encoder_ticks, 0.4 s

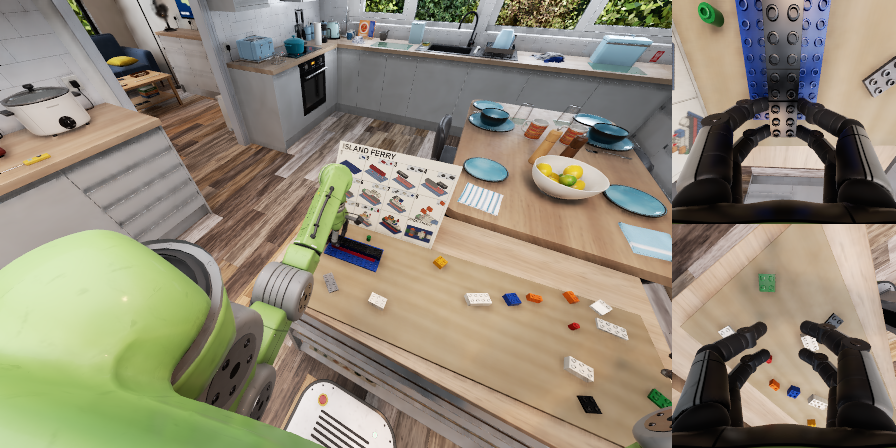R joints 40 26 72 13 122 145 -69, 486 -543 151, 0 0 -100, -87 49 0, 36, tips 18 -26 146, 18 26 147, -18 26 147, -18 -26 147. L joints 8 -8 87 28 52 -137 46, 528 262 60, 0 0 -100, -100 -4 0, 25, tips 18 19 146, 18 -22 146, -18 -21 146, -18 20 146. Torso joints 710. Base. Camera 102 34 675, 59 31 -75, 46 -89 0
2508,2343,2872,2196,3435,3702,1259,36,18,-26,146,18,26,147,-18,26,147,-18,-26,147,2142,1961,3037,2369,2638,487,2573,25,18,19,146,18,-22,146,-18,-21,146,-18,20,146,710,0,0,2048

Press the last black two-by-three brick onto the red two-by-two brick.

2505,2349,2866,2195,3435,3701,1263,36,18,-26,146,18,26,147,-18,26,147,-18,-26,147,2142,1964,3006,2379,2618,515,2554,10,18,-4,136,18,10,131,-18,11,131,-18,-10,132,710,0,0,2048
